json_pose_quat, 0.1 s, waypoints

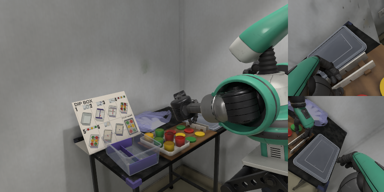R 353 -385 998, 1 0 -100, 100 1 1, 96, tips 15 -12 123, 21 106 124, 4 106 125, -13 107 122, -28 104 102. L 536 -186 838, 1 1 -100, -1 100 1, 15, tips 15 -32 125, 24 -62 125, 6 -62 126, -10 -40 66, -22 -39 59. Base. Camera -221 845 1341, 74 -62 -24, -65 -76 -5
{"right": {"position": [0.353, -0.385, 0.998], "rotation": [0.003, 0.704, 0.710, 0.003], "gripper": 0.096, "thumb": [0.015, -0.012, 0.123], "index": [0.021, 0.106, 0.124], "middle": [0.004, 0.106, 0.125], "ring": [-0.013, 0.107, 0.122], "little": [-0.028, 0.104, 0.102]}, "left": {"position": [0.536, -0.186, 0.838], "rotation": [0.003, -0.004, 1.000, 0.004], "gripper": 0.015, "thumb": [0.015, -0.032, 0.125], "index": [0.024, -0.062, 0.125], "middle": [0.006, -0.062, 0.126], "ring": [-0.010, -0.040, 0.066], "little": [-0.022, -0.039, 0.059]}, "base": [0.000, 0.000, 0.000]}

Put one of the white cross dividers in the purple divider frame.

{"right": {"position": [0.353, -0.386, 0.999], "rotation": [0.006, 0.703, 0.711, 0.002]}, "left": {"position": [0.536, -0.186, 0.828], "rotation": [-0.001, -0.004, 1.000, 0.003], "index": [0.023, -0.061, 0.125], "little": [-0.021, -0.039, 0.059]}, "base": [0.000, 0.000, 0.001]}
